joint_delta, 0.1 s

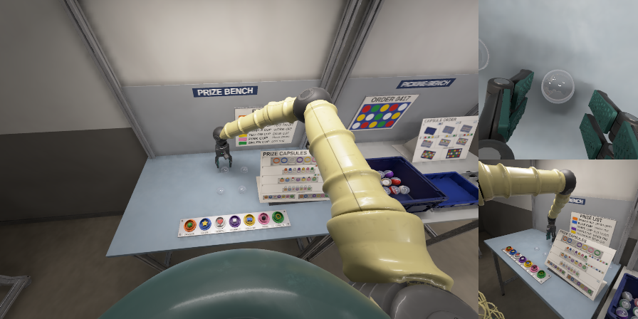R joints 98 15 49 78 109 55 -122, 838 -34 72, -1 -1 -100, 8 100 -1, 66. Torso joints 837. Base. Camera 130 -14 827, 69 -12 -71, -17 -99 0

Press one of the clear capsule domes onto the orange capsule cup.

R480494496486490488500500 B500500500
